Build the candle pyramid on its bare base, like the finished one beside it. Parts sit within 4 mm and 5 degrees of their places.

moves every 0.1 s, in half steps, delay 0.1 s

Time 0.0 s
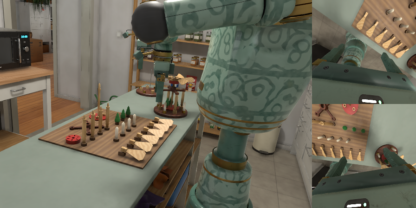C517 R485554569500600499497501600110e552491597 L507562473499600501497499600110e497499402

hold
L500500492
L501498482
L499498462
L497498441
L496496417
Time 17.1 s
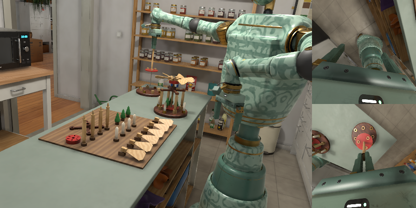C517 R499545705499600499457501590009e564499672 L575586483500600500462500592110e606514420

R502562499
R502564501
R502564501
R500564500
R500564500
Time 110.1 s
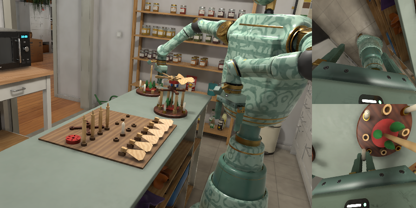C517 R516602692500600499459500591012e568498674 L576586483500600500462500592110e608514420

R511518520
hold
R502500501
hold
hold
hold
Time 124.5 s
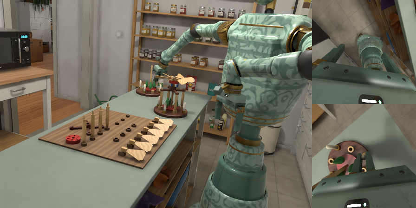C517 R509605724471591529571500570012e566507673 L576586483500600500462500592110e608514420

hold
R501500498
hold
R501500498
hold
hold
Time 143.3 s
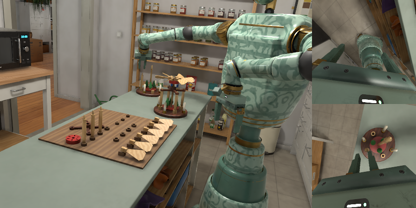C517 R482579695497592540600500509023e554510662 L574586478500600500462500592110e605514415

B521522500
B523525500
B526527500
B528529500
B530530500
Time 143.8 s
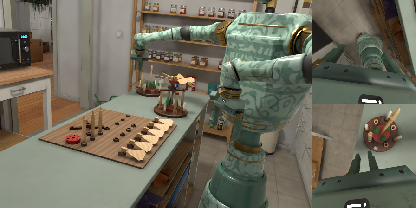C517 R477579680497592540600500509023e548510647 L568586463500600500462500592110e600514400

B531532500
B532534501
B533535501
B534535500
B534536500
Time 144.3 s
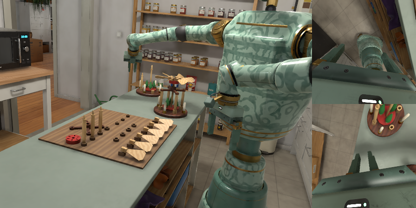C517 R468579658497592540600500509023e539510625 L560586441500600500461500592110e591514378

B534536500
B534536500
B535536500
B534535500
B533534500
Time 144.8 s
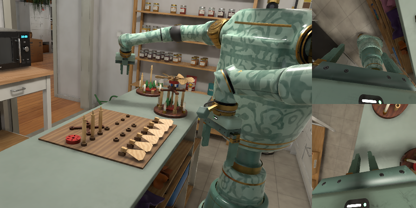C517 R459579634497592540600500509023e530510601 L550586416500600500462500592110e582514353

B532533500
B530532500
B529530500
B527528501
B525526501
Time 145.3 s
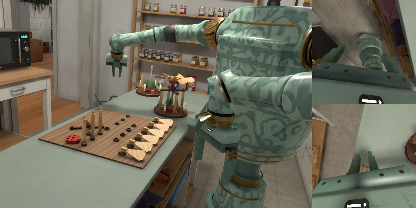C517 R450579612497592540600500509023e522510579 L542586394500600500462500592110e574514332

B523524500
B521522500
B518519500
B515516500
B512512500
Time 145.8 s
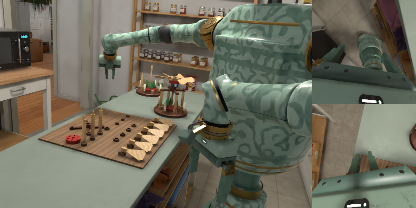C517 R444579596497592540600500509023e515510563 L536587378500600500461500592110e568514316

B509509500
B506507500
hold
hold
hold
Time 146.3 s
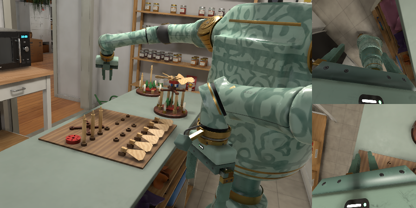C517 R442579590497592540600500509023e513510558 L533587373500600500461500592110e566514310

hold
hold
hold
hold
hold
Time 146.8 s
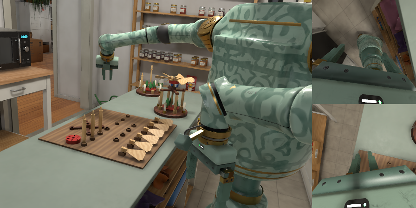C517 R442579590497592540600500509023e513510558 L534586373500600500461500592110e566514310

R500494492498498499500
R499486477498496499500
R497486447494490500500
R494490421490484499500
R493498400489480497500
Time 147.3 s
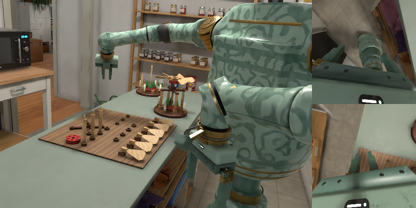C517 R441577585495592538599500512023e514509558 L534586373500600500461500592110e566514310

R490502386487478496500
R490506380487476496500
R492506381485476495500
R493506379485476495500
R492506381485478495500
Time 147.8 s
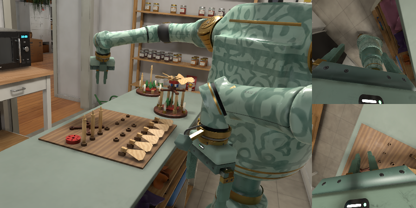C517 R439577557492596526595499532023e513510558 L534586373500600500461500592110e566514310

R493506379487478494500
R494504381487478494505
R496502380487478494500
R498500382487478494500
R502502382490480493500
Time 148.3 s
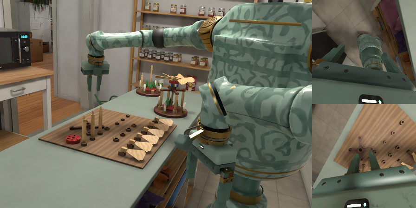C517 R437579526492599513587500550028e506517552 L534586373500600500461500592110e566514310

R506508383492480493500
R510514384492482493500
R511520388492482493500
R512524397492484493500
R512528412492486493500
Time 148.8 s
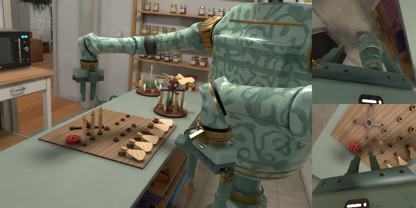C517 R439581495497600504576500564028e496525540 L534586373500600500461500592110e566514310

R508526440495492496500
R503524468498496499500
R503514489498498499500
hold
hold
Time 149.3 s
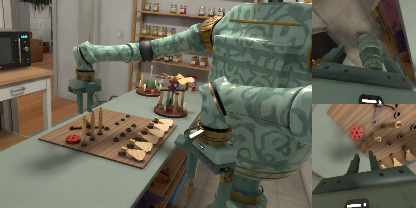C517 R441587481500600500572500570028e492530532 L534586373500600500461500592110e566514310

hold
R500500500
hold
R500504500
R498512501
R498522501499500502500
R498534501
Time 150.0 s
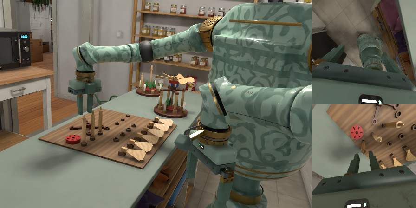C517 R440589481500600500572500570028e492531532 L534586373500600500461500592110e566514310

R498540499
R500542500500498500500
R500536500
R500528500
R500518500
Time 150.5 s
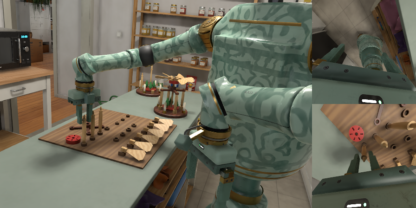C517 R440598481500600500571500570028e493535530 L534586373500600500461500592110e566514310

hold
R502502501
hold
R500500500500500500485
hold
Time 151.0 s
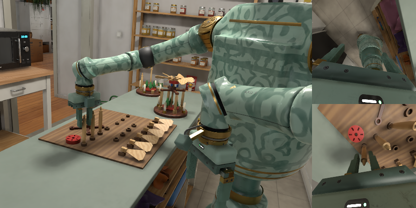C517 R440601481500600500571501570028e494536530 L534586373500600500461500592110e566514310

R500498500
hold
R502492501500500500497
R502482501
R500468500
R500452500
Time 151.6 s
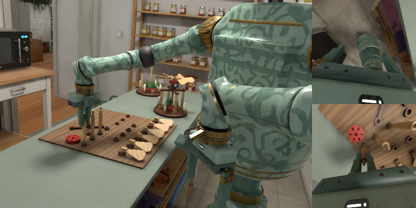C517 R440599481500600500571500570015e493535530 L534586373500600500461500592110e566514310

R500436500
R502422501
R502412499
R502408501
R500410500
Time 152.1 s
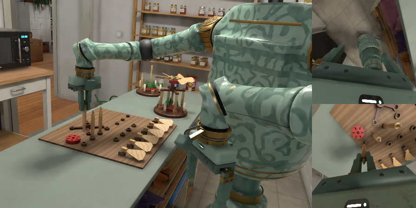C517 R440582481499600500571501571015e492528533 L534586373500600500461500592110e566514310

R500414500500502500500
R500428500
R502448501
R502470501
hold
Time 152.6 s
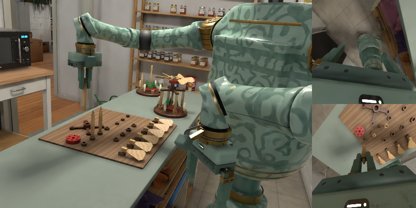C517 R440563481499600500571501570015e490519534 L534586373500600500461500592110e566514310

hold
R500500500
hold
B499499500
B498498500
B496495500
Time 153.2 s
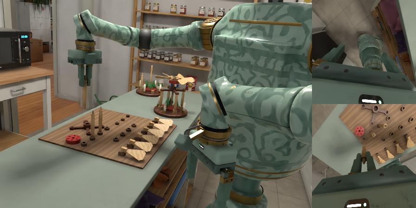C517 R440561481500600500571501570015e490518534 L534586373500600500461500592110e566514310

B493493500
B490490500
B488487500
B485485500
B483483500
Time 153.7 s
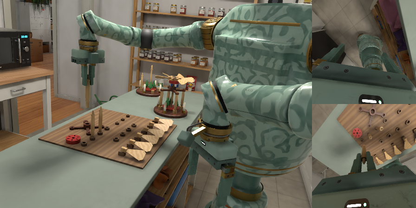C517 R442561487500600500571501570015e492518539 L536586378500600500461500592110e568514316

B481480500
B479477500
B477476500
B475474500
B473472500
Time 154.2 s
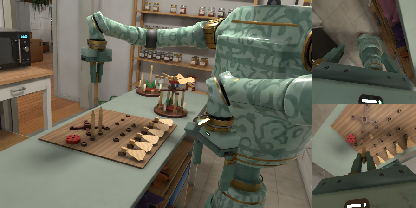C517 R447561501500600500571501570015e497518553 L541586392500600500461500592110e573514329

B471470500
B469468499
B468466499
B467465500
B466464500
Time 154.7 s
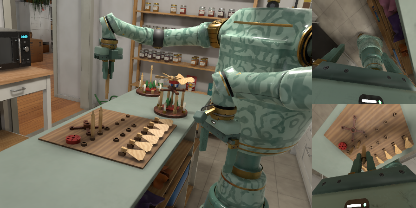C517 R455561521500600500572501570015e505518574 L549586413500600500462500592110e581514350

B464463500
B464462500
B463462500
B462461499
B462460499
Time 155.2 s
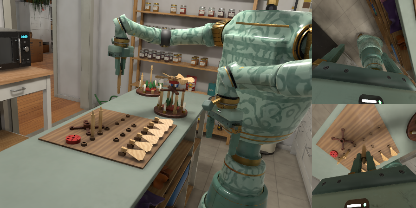C517 R465561546500600500571501570015e515518598 L558586438500600500462500592110e590514375

B462460500
B462460500
B462461500
B462461500
B463461500
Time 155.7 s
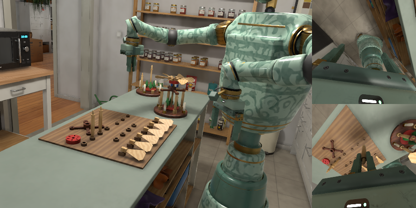C517 R475561573500600500572501570015e525518625 L569586465500600500462500592110e600514402

B464461500
B464463500
B465464500
B466465499
B467466499
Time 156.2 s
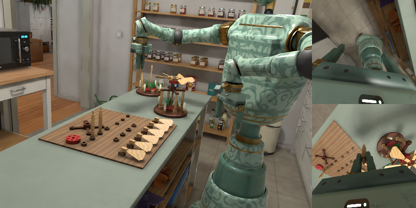C517 R485561599500600500572501570015e535518651 L579586490500600500462500592110e610514427

B469467500
B470469500
B472471500
B474473500
B476474500
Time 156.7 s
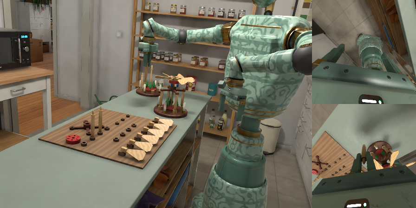C517 R493561621500600500572501570015e544518673 L587586512500600500462500592110e619514449

B477476500
B480479500
B482482500
B484484500
B487486500
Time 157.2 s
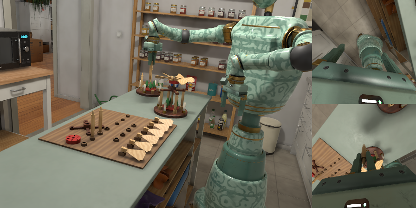C517 R499561636499600499572501570015e549518688 L593586527500600500462500592110e624514464

B489488500
B491491499
B494494500
B497497500
hold
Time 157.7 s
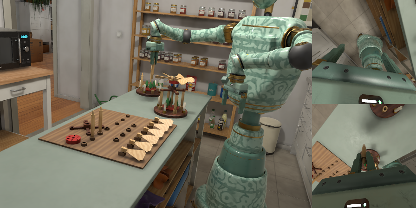C517 R502561644499600499572501570015e552518695 L596586535500600500462500592110e627514471

hold
hold
hold
R504492507
R509486519500496500500
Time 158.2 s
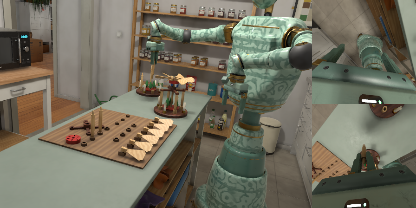C517 R502561644500600500572501570015e552518696 L596586535500600500462500592110e627514472

R518490543500492500500
R528498567500488500500
R534508588500486500500
R538514597500484500500
R539520601500482500500
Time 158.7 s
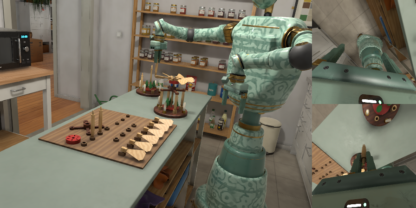C517 R508561659499600499565501576015e560515706 L596586535500600500462500592110e627514472

R537524601501480498500
R532532602501480498500
R528538600501478498500
R521548598501476498500
R512556593500474500500
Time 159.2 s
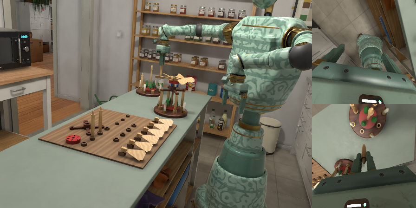C517 R517569685500600499550501587015e578506721 L596586535500600500462500592110e627514472

R501562588500474500500
R496566584502476501500
R495566574502478501500
R495562559502482501500
R495548536500488500500
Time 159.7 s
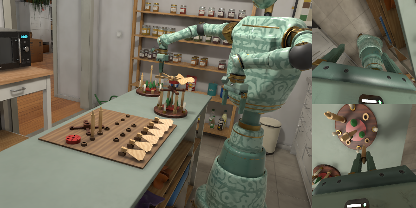C517 R517586707500600500531500595015e582504723 L596586535500600500462500592110e627514472

R499534518500494500500
R501516504
hold
hold
R500498500
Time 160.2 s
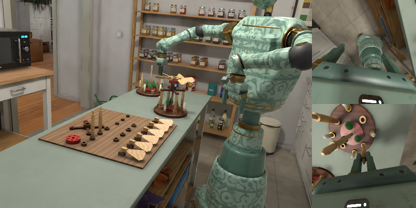C517 R516592710500600500527500596015e581506722 L596586535500600500462500592110e627514472

R500500500
R498504499
R499506498501500502500
R499508498
R500510500
R502512501
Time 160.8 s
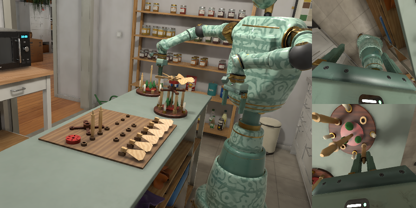C517 R516594710499600500527500596015e581507722 L596586535500600500462500592110e627514472

R502512501
R500510500
R500510500
R500510500
R502510501
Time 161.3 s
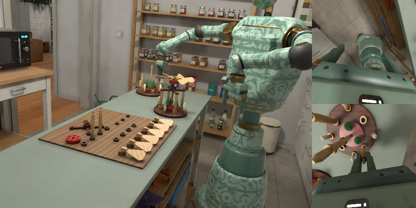C517 R516597710499600500527500596015e580508722 L596586535500600500462500592110e627514472

hold
R500500500
R500498500
hold
hold
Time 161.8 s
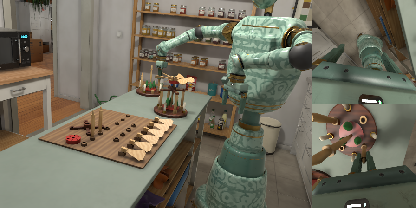C517 R516597710499600500527500596015e580509722 L596586535500600500462500592110e627514472

hold
hold
hold
R502502501
R502504501
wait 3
R500500500
hold
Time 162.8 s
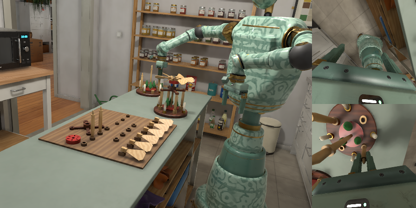C517 R516597710499600500527500596015e580509722 L596586535500600500462500592110e627514472

hold
hold
R500500500500500500508
hold
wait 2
R502496501
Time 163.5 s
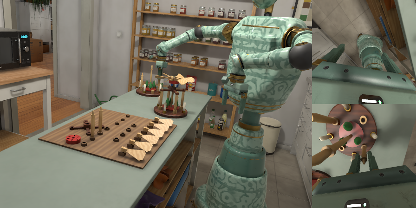C517 R516597710499600500527500596023e580509722 L596586535500600500462500592110e627514472

R502490501
R502478501
R500458500
R500444500
R501438498
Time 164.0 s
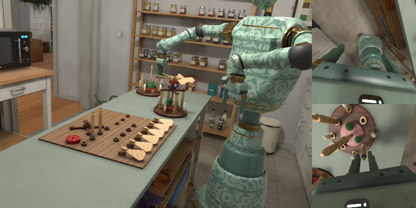C517 R516591710499600500527500596023e581507722 L596586535500600500462500592110e627514472

R502446499
R502460501
R500476500
R500488500
hold
